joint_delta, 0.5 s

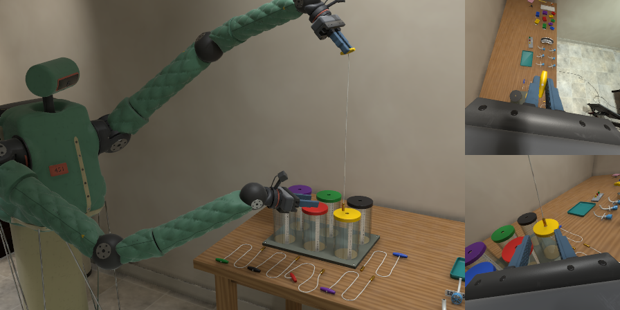R joints 60 -13 -44 63 -127 39 -18, 959 432 222, 46 86 -24, 88 -47 0, 45. L joints -39 146 45 49 -60 64 10, 1013 538 712, 69 7 -72, 9 -100 0, 13. Torso joints 613. Camera 1930 -906 922, -67 67 -31, 72 70 -4

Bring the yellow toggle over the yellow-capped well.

L496495497504499492498487
